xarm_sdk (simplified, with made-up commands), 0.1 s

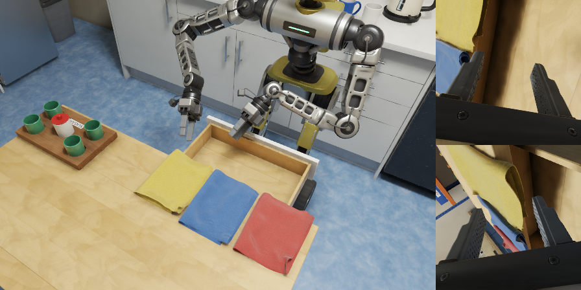R 513 -212 841, 79 36 -50, -53 -1 -85, 55. L 414 -66 836, 76 -28 -59, -61 0 -79, 55. Base. Camera 1186 333 1691, -59 -36 -72, -53 85 1
right.set_servo_cartesian([513.4, -211.8, 840.9, -120.3, 10.7, -71.7])
right.set_gripper_position(422)
left.set_servo_cartesian([414.2, -65.9, 835.6, -126.5, -9.8, -102.9])
left.set_gripper_position(422)
base.move(0.0, 0.0, 0.0)

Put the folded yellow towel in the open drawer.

right.set_servo_cartesian([521.2, -217.2, 831.4, -117.4, 9.4, -71.7])
left.set_servo_cartesian([452.6, -69.6, 827.7, -121.1, -9.4, -104.8])
base.move(-0.2, 0.1, 0.0)
